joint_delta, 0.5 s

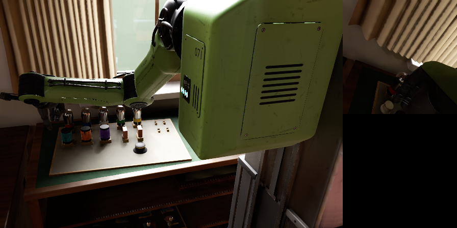R joints 7 48 95 -111 101, 388 -565 119, 0 -19 -98, -33 -93 18, 30, tips 15 24 124, 23 69 125, 6 69 125, -10 41 66. Torso joints 720. Base. Camera 289 382 569, -29 -86 -43, -95 31 3

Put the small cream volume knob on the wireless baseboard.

R504504506490496499t500500500i500500501m500500500r500500500 T476 B500500500
